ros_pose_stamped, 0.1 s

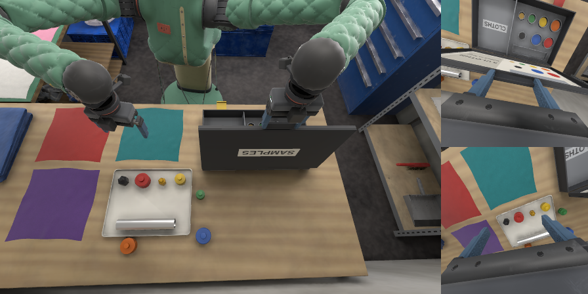R 776 21 267, 0 0 -100, 0 100 0, 110. L 727 465 347, -2 0 -100, -16 99 0, 80. Base. Camera 1045 321 825, -42 -2 -91, -14 99 4
right_pose: {position: {x: 0.7761, y: 0.0213, z: 0.2667}, orientation: {x: 0.000, y: -1.000, z: 0.001, w: 0.001}}
right_gripper: {position: 0.1100}
left_pose: {position: {x: 0.7269, y: 0.4649, z: 0.3469}, orientation: {x: 0.082, y: -0.997, z: 0.001, w: 0.010}}
left_gripper: {position: 0.0800}
base: {forward: 0.0000, left: 0.0000, turn_left: 0.000}

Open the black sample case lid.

right_pose: {position: {x: 0.7759, y: 0.0215, z: 0.2673}, orientation: {x: 0.000, y: -1.000, z: 0.000, w: 0.001}}
left_pose: {position: {x: 0.7437, y: 0.4690, z: 0.3469}, orientation: {x: 0.082, y: -0.997, z: 0.001, w: 0.010}}
left_gripper: {position: 0.0758}
